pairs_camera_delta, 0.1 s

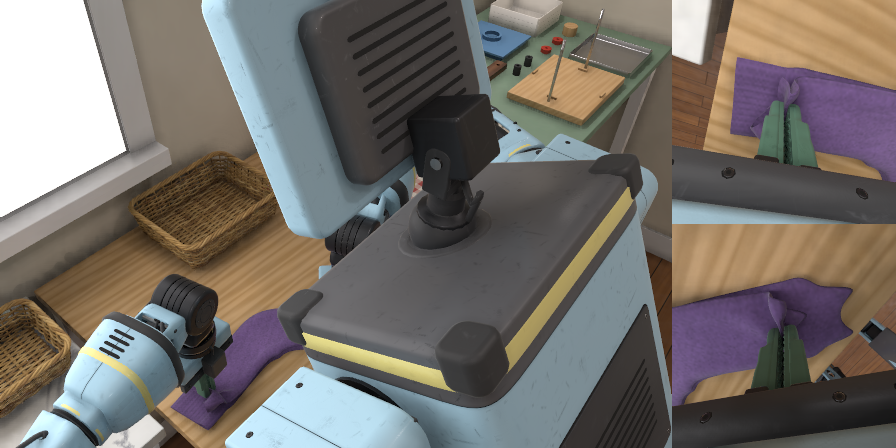R 28 172 1085, 1 74 67, 100 -3 2, 3. L -212 265 985, 0 73 68, 52 -58 63, 4. Base. Camera 1687, 0 -74 -68

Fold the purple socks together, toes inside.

R: position x=+1 y=-1 z=+0 rotation rx=+0.0 ry=+0.0 rz=-0.1 grip=-3 | L: position x=+0 y=+0 z=-1 rotation rx=-0.1 ry=+0.0 rz=+0.0 grip=-1 | base forward=+0 left=+0 turn_left=+0.0
